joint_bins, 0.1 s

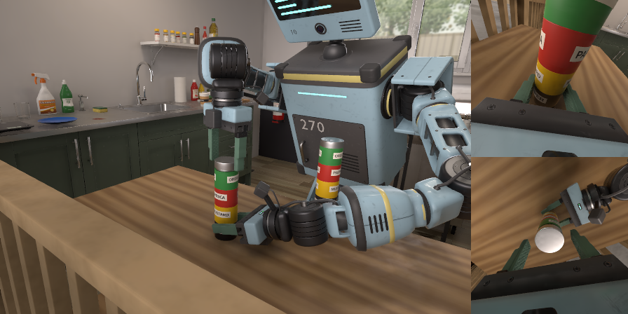R joints 127 -5 -96 51 -76 93 -121, 577 37 1039, 0 -1 -100, 6 100 -1, 80. L joints 85 37 -83 83 -33 28 -86, 576 36 882, 23 -93 -29, -97 -25 0, 53. Torso joints 427. Base. Camera 1002 526 1236, -65 -70 -28, -74 68 2

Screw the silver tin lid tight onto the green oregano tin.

128 128 128 128 128 128 128 96 128 128 128 128 128 128 128 95 128 128 128 128
